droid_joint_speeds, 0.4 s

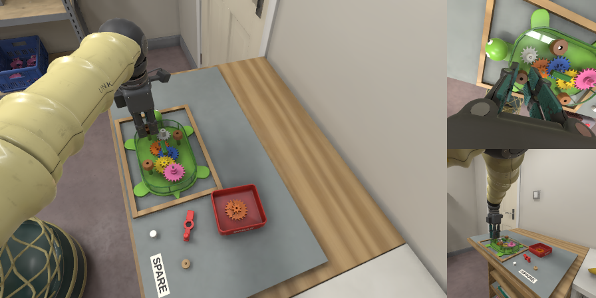R joints 124 34 61 103 -64 -76 -117, 728 -98 81, 1 0 -100, -8 -100 -1, 21. Torso joints 462. Camera 668 -559 594, 32 49 -81, 88 -48 6

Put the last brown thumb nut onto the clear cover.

[0.20, -0.11, -0.28, 0.00, 0.18, 0.18, 1.86, 1.00, -0.001]
